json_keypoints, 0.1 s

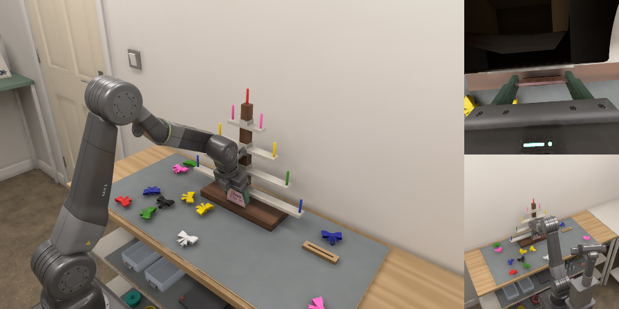R 623 -102 76, 34 0 -94, 0 -100 0, 80. Base. Camera -161 -703 773, 69 55 -48, 63 -78 2
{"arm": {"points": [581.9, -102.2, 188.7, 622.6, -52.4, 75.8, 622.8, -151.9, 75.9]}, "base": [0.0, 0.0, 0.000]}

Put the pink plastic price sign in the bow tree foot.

{"arm": {"points": [581.9, -98.8, 187.9, 622.2, -56.0, 73.5, 622.5, -148.5, 76.4]}, "base": [0.0, 0.2, 0.000]}
